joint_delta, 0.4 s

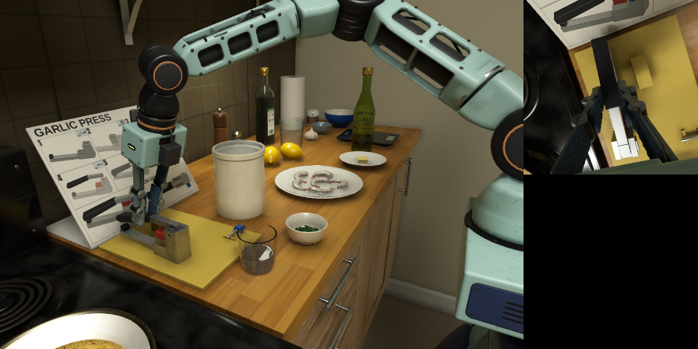R joints 15 55 61 83 -63 60 -118, 642 200 86, 29 1 -96, -9 -100 -4, 23. Torso joints 393. Base. Camera 132 638 401, 46 -81 -36, -87 -49 -2

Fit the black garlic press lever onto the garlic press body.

R474505480489487515508492 B500500500
